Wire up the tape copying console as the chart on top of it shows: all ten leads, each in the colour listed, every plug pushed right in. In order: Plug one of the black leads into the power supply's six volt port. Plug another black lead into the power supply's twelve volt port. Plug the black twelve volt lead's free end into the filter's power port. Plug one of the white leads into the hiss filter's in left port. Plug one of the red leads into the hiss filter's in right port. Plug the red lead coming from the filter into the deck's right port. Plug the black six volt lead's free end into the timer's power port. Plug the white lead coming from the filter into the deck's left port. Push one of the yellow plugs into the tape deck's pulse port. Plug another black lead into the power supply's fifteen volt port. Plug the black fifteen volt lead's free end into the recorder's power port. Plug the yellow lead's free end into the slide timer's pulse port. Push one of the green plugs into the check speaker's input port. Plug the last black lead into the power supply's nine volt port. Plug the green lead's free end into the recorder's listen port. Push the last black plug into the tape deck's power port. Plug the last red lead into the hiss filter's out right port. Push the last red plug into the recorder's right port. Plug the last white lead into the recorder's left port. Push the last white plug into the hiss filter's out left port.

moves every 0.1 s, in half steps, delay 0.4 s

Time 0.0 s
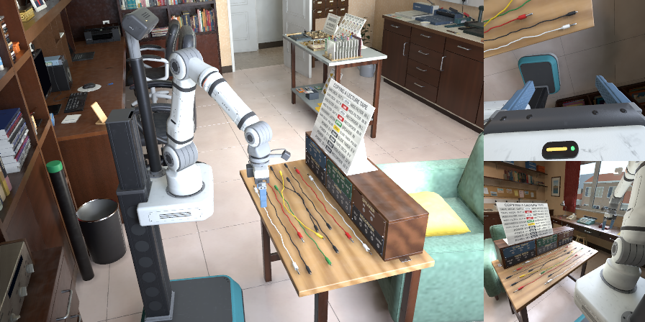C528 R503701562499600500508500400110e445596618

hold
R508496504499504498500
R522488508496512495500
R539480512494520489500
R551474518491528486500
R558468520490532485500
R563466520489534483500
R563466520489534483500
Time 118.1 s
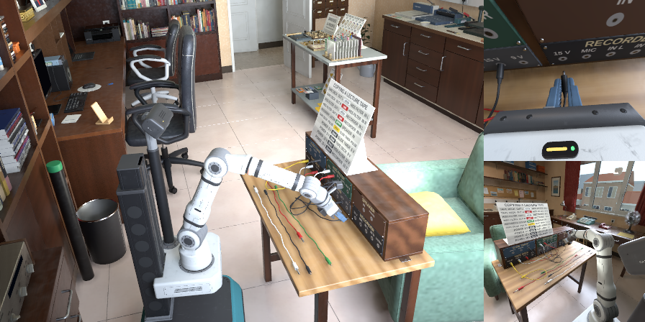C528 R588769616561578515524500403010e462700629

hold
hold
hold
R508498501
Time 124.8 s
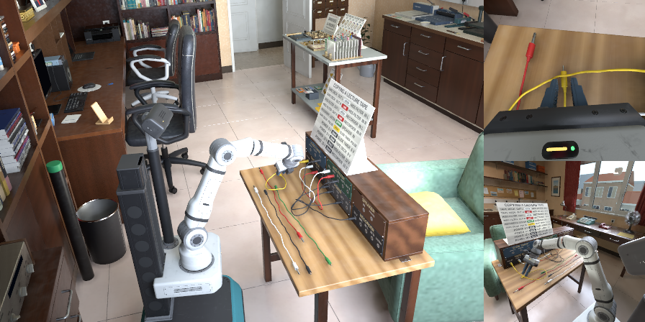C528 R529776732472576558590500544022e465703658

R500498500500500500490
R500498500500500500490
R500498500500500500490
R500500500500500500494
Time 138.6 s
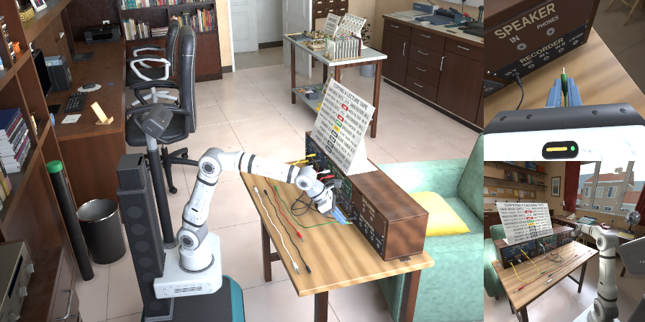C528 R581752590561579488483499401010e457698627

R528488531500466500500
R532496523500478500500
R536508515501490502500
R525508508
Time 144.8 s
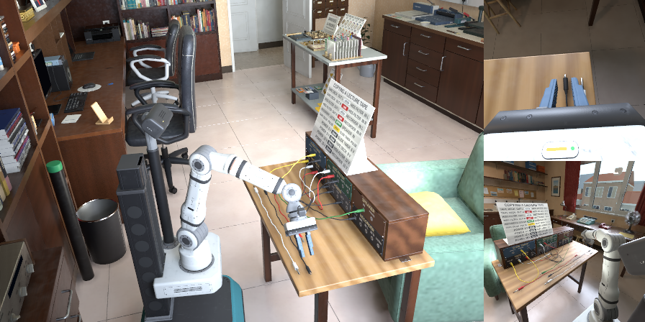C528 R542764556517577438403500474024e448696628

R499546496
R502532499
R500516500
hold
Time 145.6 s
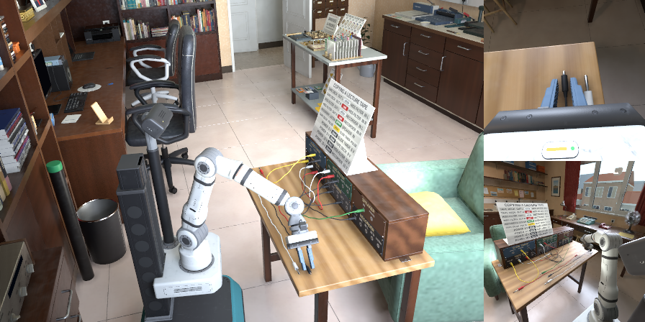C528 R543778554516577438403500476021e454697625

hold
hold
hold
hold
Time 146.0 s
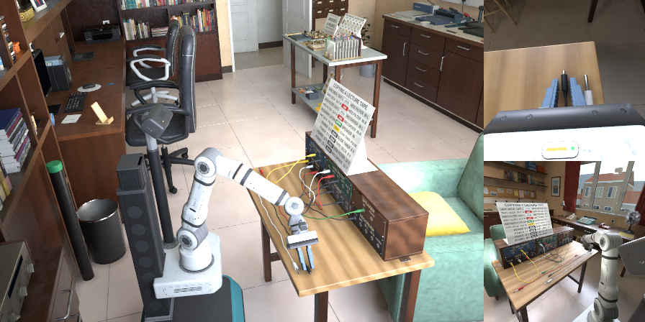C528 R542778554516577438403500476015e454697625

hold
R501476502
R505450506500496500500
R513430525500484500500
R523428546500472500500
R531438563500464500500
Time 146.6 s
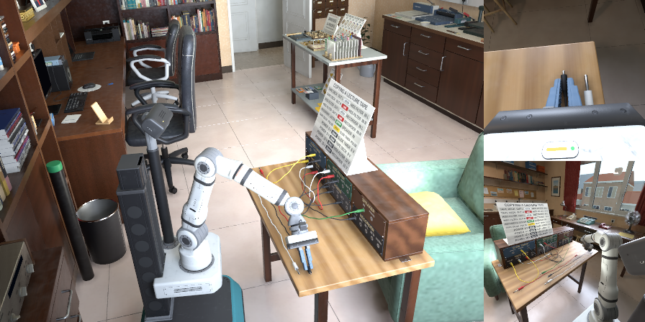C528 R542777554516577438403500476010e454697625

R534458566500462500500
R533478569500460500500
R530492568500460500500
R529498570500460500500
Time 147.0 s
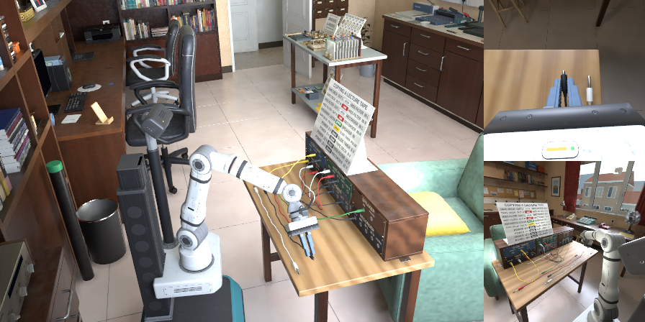C528 R546764560524577440407500463010e449696628

R529500570500460500500
R530500571500458500500
R530500571502458499500
R530500571502460499500
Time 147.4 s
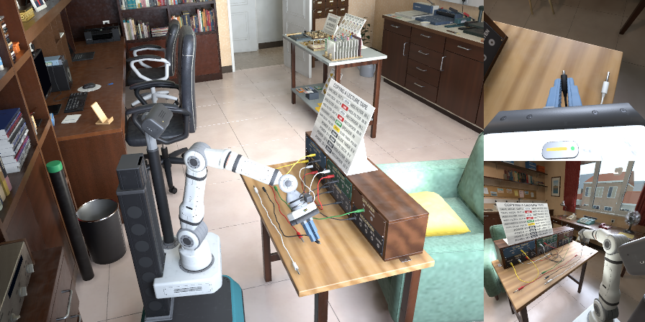C528 R552760575539577449421500438010e443694632

R527500571500460500500
R527500571500458500500
R527500571500458500500
R527498571500460500500
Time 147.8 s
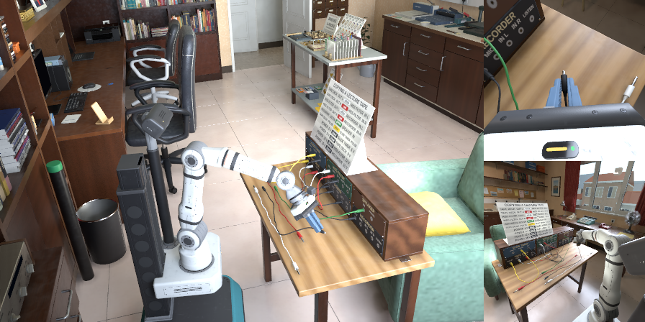C528 R559760589553576463442500418010e440693634

R527500574500460500500
R527502574502458499500
R529506572503458500500
R536514574500460500500
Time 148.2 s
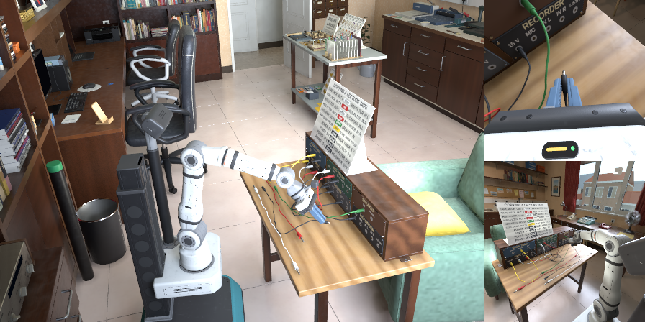C528 R564760604561576479468499405010e439693635

R544524575500460500500
R554534575500462500500
R559538568502466499500
R554532549502478499500
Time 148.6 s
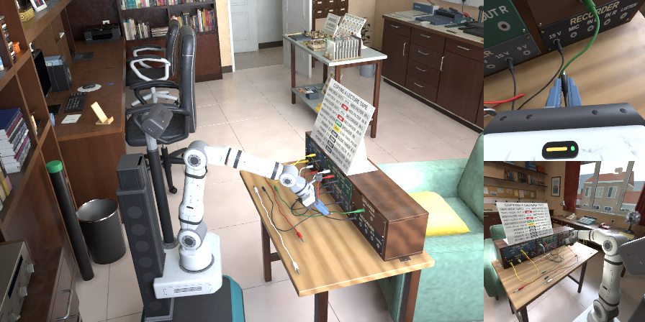C528 R570760619564577498497500400010e442694635

R542520525502490499500
R523510509
R508504504
hold
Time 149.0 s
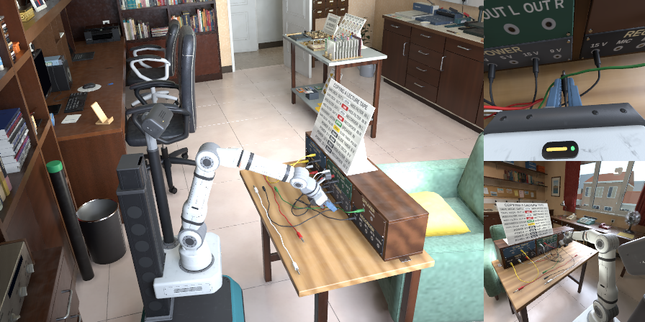C528 R581767634563576514521500402010e453696635

hold
hold
R501500502
R504500502498498501500
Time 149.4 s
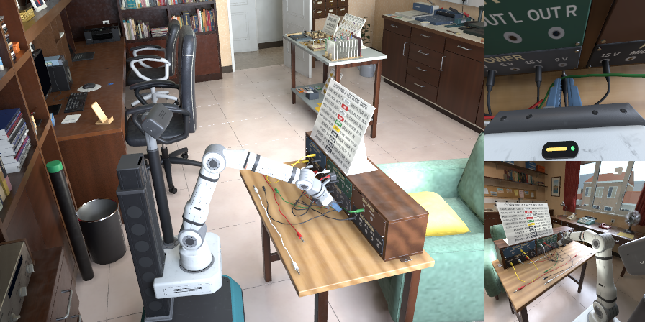C528 R585769636563576516524500403010e459698635

R510500502
R511500504500498500500
R512502505
R512500505
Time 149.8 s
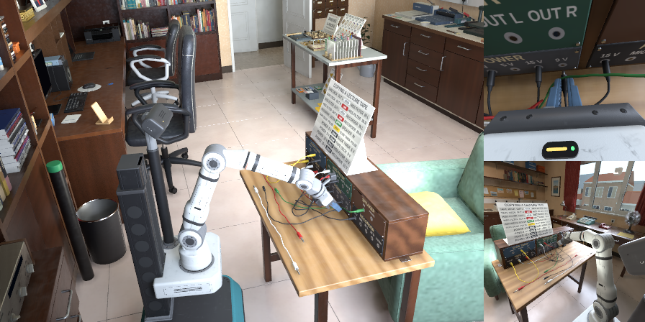C528 R585769636563576516524500403010e459698635

R511500504
R511500504
R513500503
R514500504
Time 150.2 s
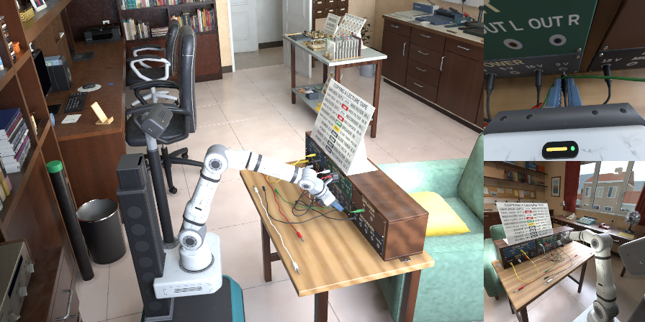C528 R588769636563576516525500403010e461699635

R517500504
R519500505
R521500506
R517500504
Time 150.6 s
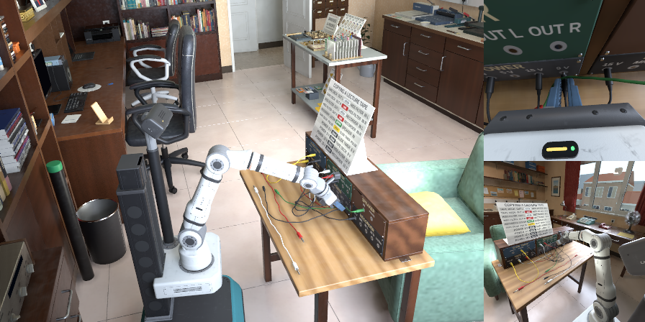C528 R589769637562577516525500403010e463700635

R519500505
hold
hold
R513502503
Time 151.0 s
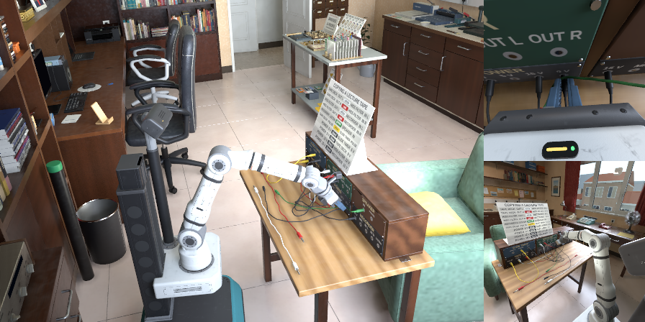C528 R590769637561578516525500403010e464700635

R504502502501498494514
R503502500
hold
R503502500500500497500
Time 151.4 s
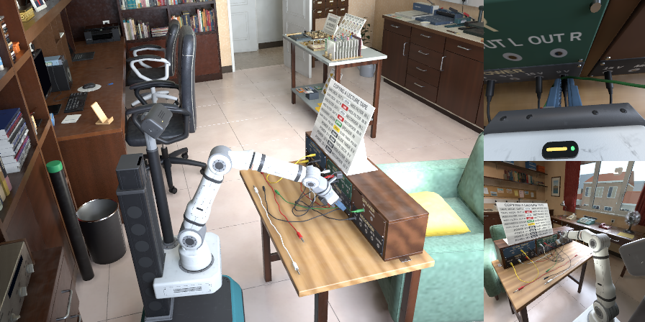C528 R590769637561578516525500403010e465701635

hold
R500498500
R497496500
R482484497
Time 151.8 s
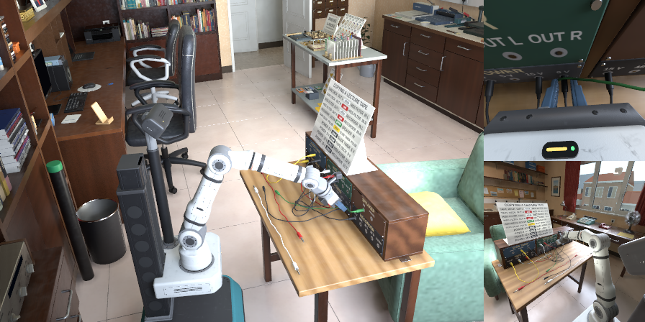C528 R591770637562577516525500403024e464700635

R464466494500498500500
R447444502500490500500
R439434514500480500500
R442438530500470500500
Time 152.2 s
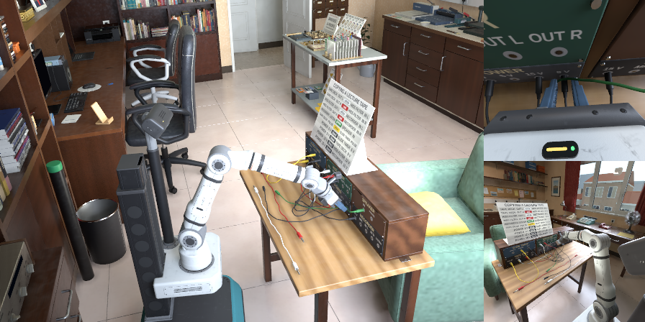C528 R590769637562576516525500403024e464700635

R449450539498464501500
R456470547498460501500
R456484547501458502500
R454494545501460502500
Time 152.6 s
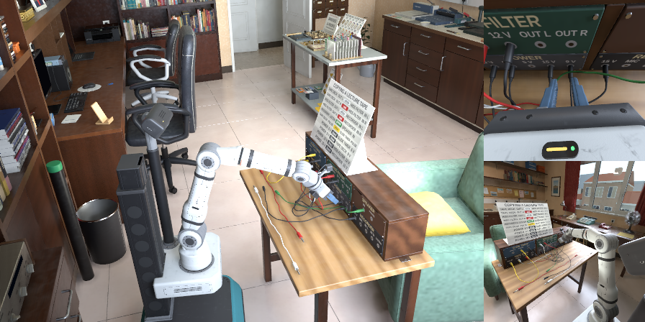C528 R579758638561576522534500406024e454696635

R453500544500460500500
R453500547500460500500
R453500544500460500500
R453500544500460500500
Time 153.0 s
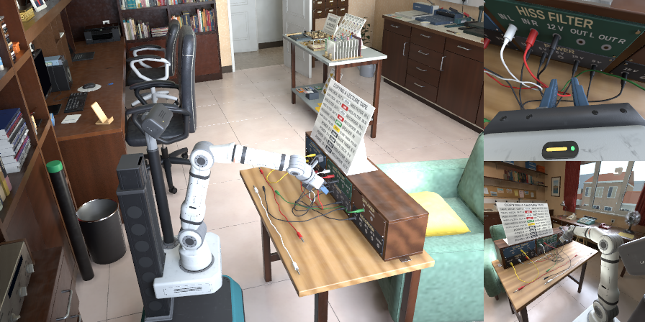C528 R570752648552577538559500419024e447695635

R452500542500460500500
R453502544500460503500
R452500542500460503500
R452500542500460500500
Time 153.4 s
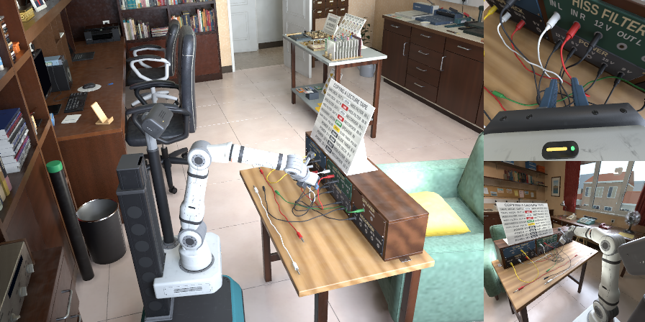C528 R560752657540577551579499439024e445694636

R452500542500460500500
R452500542500460500500
R453502541501460502500
R449502539501460502500
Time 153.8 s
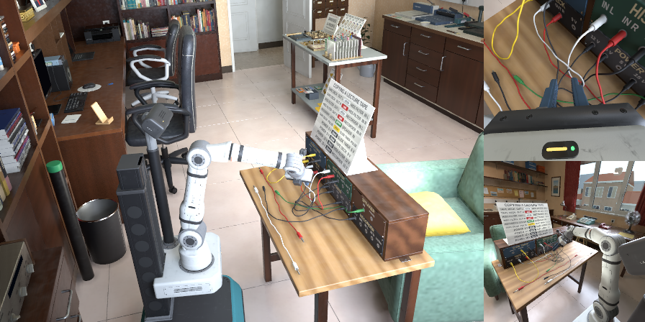C528 R550752666523577560593500464024e444694636

R451506541500460500500
R452516540500460500500
R454528538498460501500
R454540535498462501500
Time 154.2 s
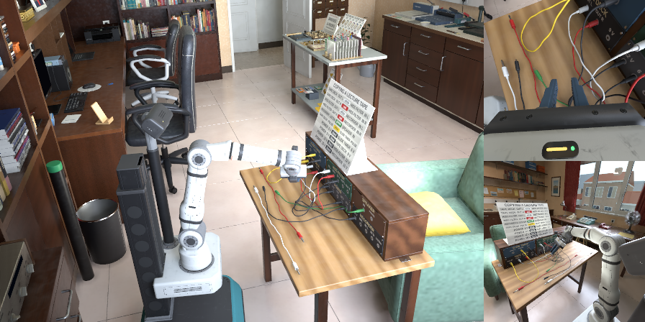C528 R540752674506577564600500492024e444694637

R456544534500464500500
R465540526501472502500
R478532518501480502500
R489518509500490500500
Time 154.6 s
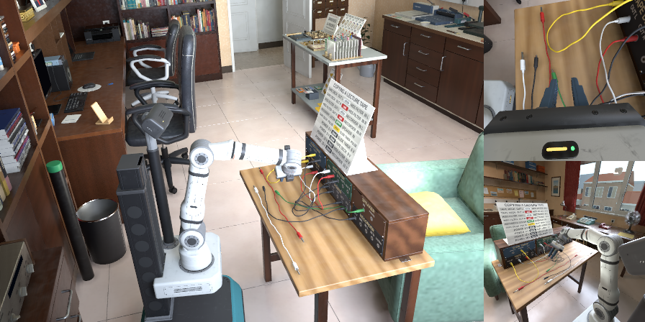C528 R530757682487577562598500520024e445694639

hold
hold
hold
R497520505500500500497
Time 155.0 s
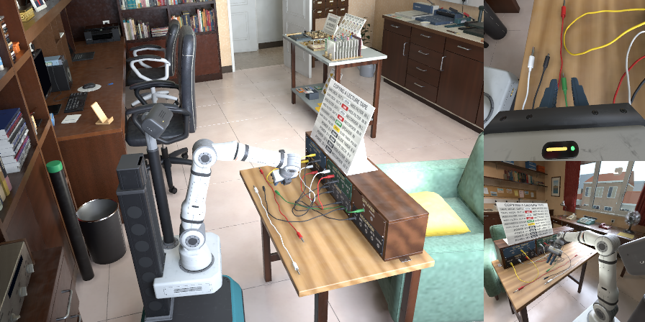C528 R524764687476577560593500538024e448695641

R493540511500498500500
R493552511
R496548508
R504536505
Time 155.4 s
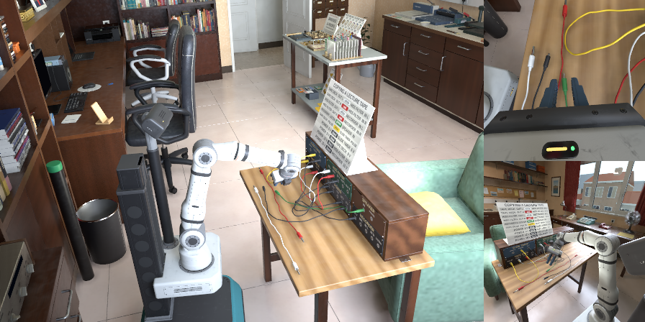C528 R524765687476577559593500538024e448695641

R509522505
R511514504
R505510503
R503506500
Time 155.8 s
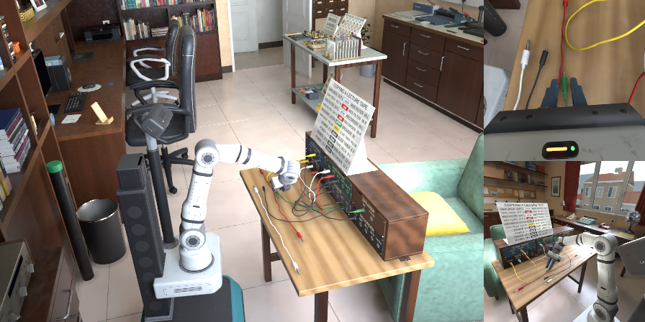C528 R522775689475577559592500539021e450696642

hold
hold
R500500500500500500479
hold
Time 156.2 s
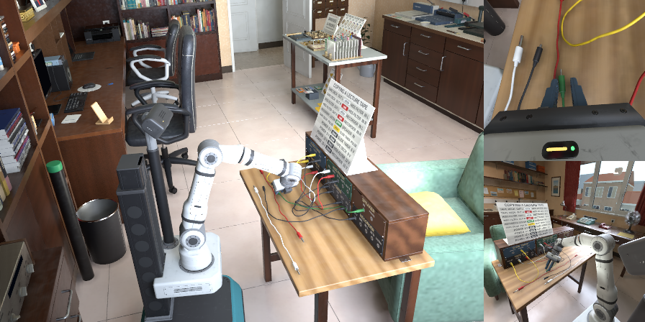C528 R524778690475577559592500539021e453696642

hold
hold
hold
hold
hold
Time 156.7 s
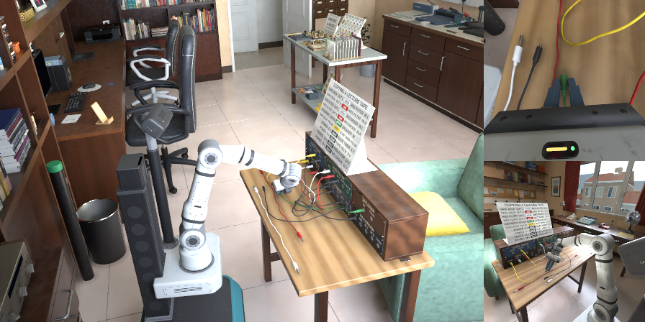C528 R524778690475577559592500539012e453696642

hold
R502474499
R505448491500504500500
R519430466500514500500
R534430441500524500500
R549442421500532500500
R554458411500538500500
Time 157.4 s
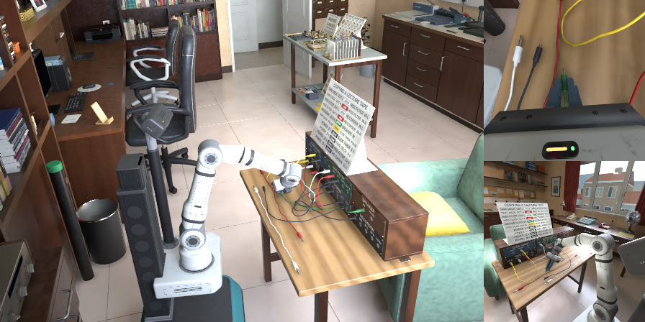C528 R524776690475577559592500539011e453696642

R557476406500542500500
R559488405500542500500
R560498403500540500500
R559500402500540500500
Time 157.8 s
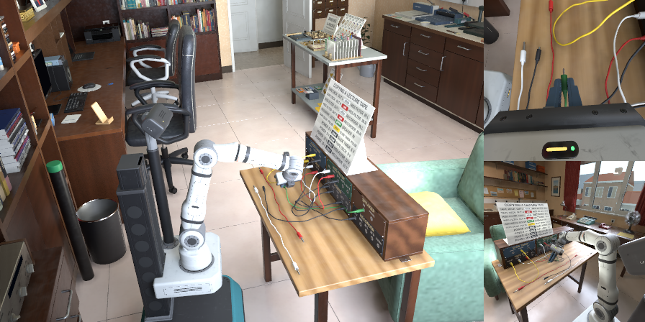C528 R531763679484577562597500524011e449695639

R559500402499542498500
R559500402497542500500
R559502402497542500500
R559502402500540500500
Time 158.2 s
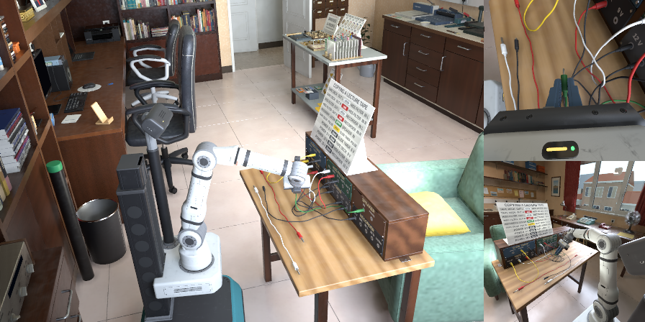C528 R543759660503576564600501495011e451696634

R558500400500542500500
R559500399500542500500
R558498400499542498500
R558500400499542498500
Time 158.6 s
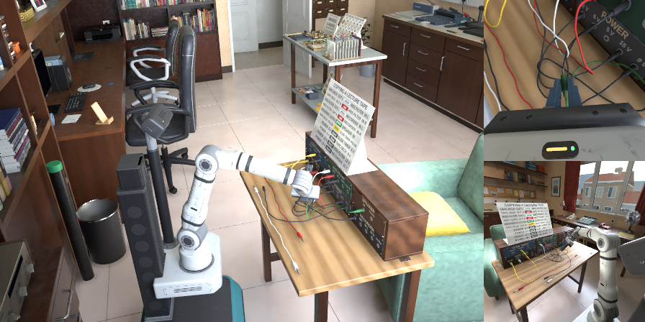C528 R555759639521577560594501466011e454697629

R556500399499542498500
R558500398499540498500
R558502398500540500500
R556504399500542500500
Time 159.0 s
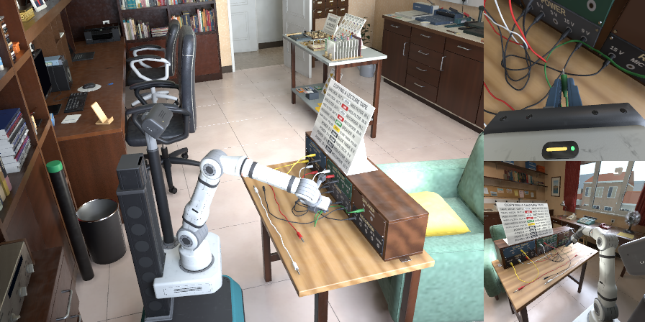C528 R567759619537577552580501440011e460700623

R556512399499542498500
R556522399497542500500
R557534403499540498500
R558540416499536498500
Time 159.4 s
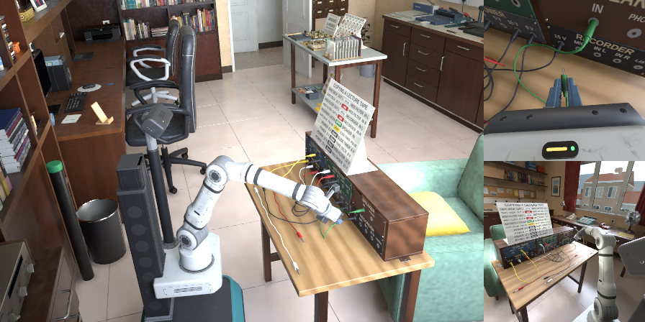C528 R579760598551577539560501420011e466704617

R554534450500522500500
R547524485500510500500
R527512501
hold
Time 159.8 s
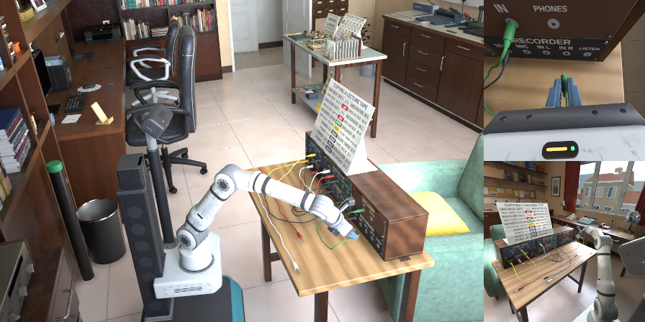C528 R591764577559577522534500406011e474710609

R501498502
hold
R501500502
R507500502
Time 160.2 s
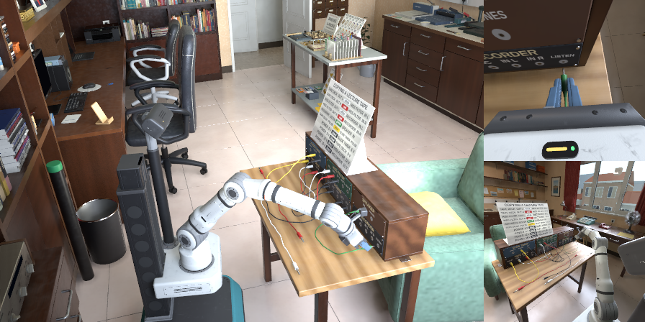C528 R600769570562577516524500403011e482717606

R514502504498500501500
R517502504
R514500504
R513500503
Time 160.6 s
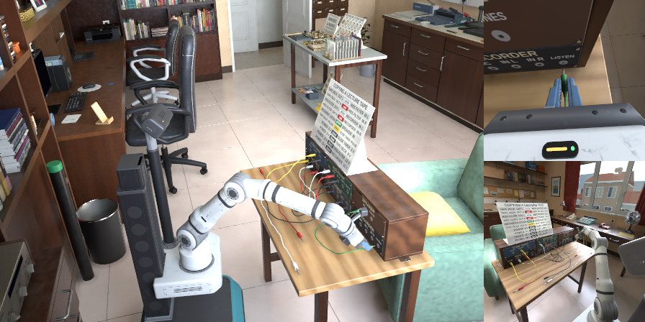C528 R600769571562577516524500403011e482717606

R513500503
R517498504
R521498506
R524500506
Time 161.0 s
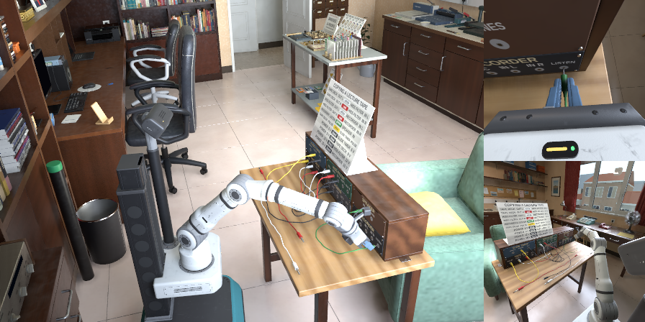C528 R603770571561578515524500403011e484719606

R524500506
R522500508
hold
hold
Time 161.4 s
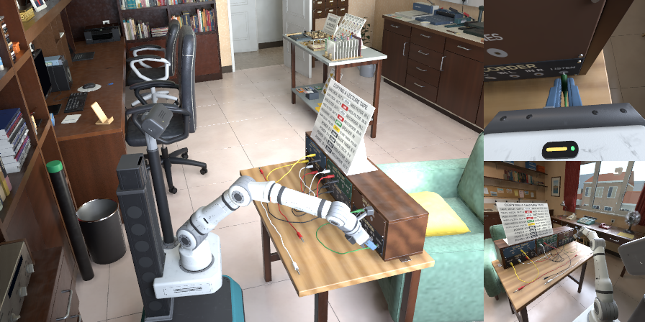C528 R605770572560578515524500403011e487721606

R508500504
R504500502502500496513
R503500503
R503498503500500497500
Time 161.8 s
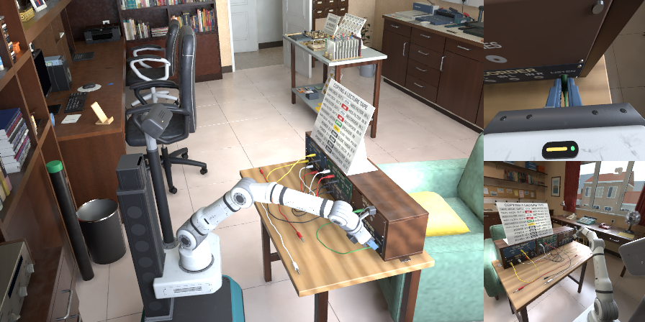C528 R606770572560579515524500403011e488722605

hold
hold
R499500498
R496498498
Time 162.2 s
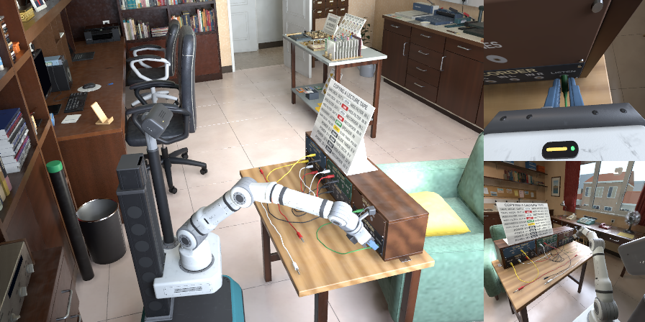C528 R607770572561578515524500403019e488722605

R481484495
R461468493500500500503
R432456494500498500500
R412458503500494500500
R400468526500486500500
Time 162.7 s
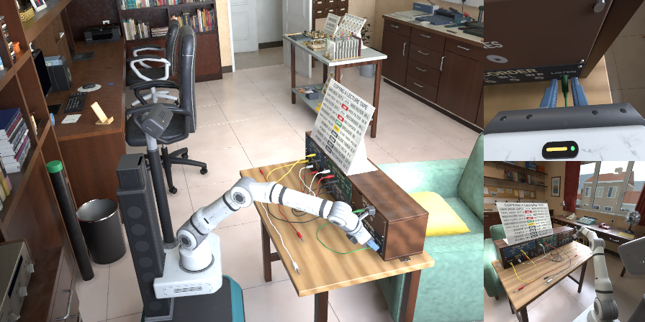C528 R607770572561578515524500403024e487721605

R400480549500480500500
R416492574500472500500
R431498596501468502500
R440502607500466503500
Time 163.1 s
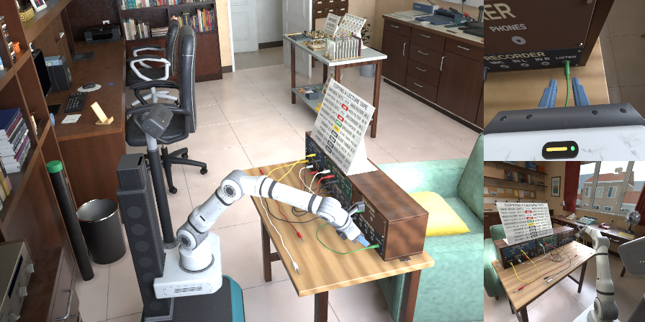C528 R594762571561577516526500403027e477712608

R440500609501466502500
R439500608500466500500
R441502608501464502500
R439500608501464502500
